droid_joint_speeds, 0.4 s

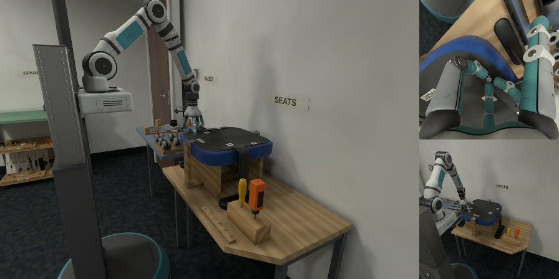R joints -10 41 113 -5 26 15, 525 77 257, 0 -4 -100, 100 0 0, 17, tips 0 -17 133, 100 -33 140, 10 13 132, -9 13 132, -90 -29 145. Torso joints 830. Base. Camera -3 -1123 608, 45 84 -30, 88 -47 1

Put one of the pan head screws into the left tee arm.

[0.05, -0.19, 0.08, 0.02, 0.11, -0.06, 0.89, 0.000, 0.000, 0.000, 0.011, -0.003, -0.010, 0.000, 0.000, 0.000, 0.000, 0.000, 0.000, -0.026, -0.008, -0.014, 0.000, 0.000, 0.000, 0.000]
